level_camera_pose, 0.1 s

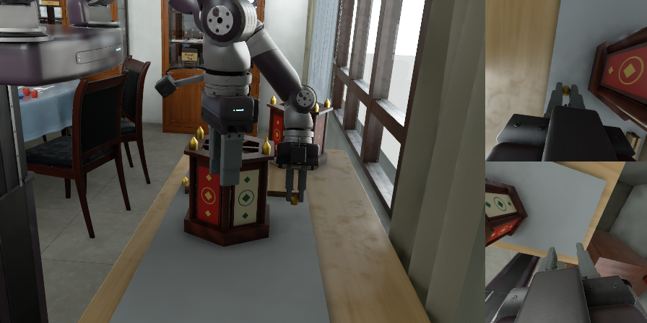R -18 240 647, 0 100 0, 37 0 -93, 40. L 139 408 954, -1 95 -33, -100 1 6, 17. Base. Camera 471, 1 32 95, 100 -4 0
R496560412500600500537500407040 L535602489499595467400501506017 B500500500

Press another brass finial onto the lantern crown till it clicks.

R495560412500600501537500407040 L535589491498595468400500506008
